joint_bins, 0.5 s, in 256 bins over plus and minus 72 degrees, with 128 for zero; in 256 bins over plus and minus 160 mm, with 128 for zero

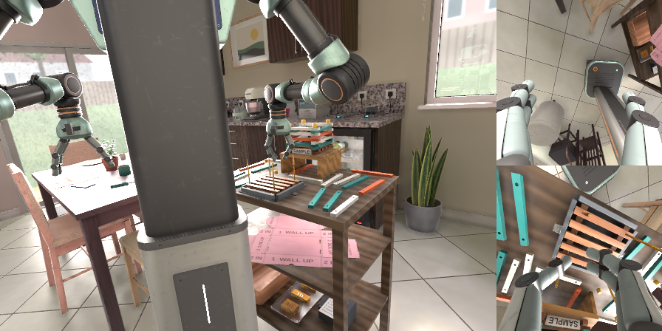R joints -22 33 117 29 -87 -44, 323 -348 145, 7 0 -100, 53 85 4, 21, tips 0 -20 146, 12 18 146, -12 18 146. L joints -29 35 138 31 -102 116, 259 300 221, 0 0 -100, 0 -100 0, 126, tips 0 75 145, 12 -74 147, -12 -74 147. Torso joints 930. Base. Camera -626 -9 385, 94 -21 -26, -24 -97 -9

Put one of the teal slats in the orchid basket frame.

104 148 119 142 158 150 43 128 128 128 128 128 128 128 128 128 128 128 128 128 128 128 255 128 128 128 128 128 128 128 128 128 128 128 128 128
